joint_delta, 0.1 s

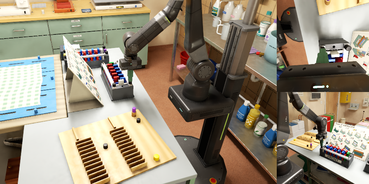R joints 8 24 107 0 48 -99, 415 -113 963, 1 0 -100, 100 2 1, 0. Torso joints 467. Base. Camera 730 931 1630, -27 -78 -57, -95 31 3

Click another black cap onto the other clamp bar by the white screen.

R500499501500503500500 T499 B500500500
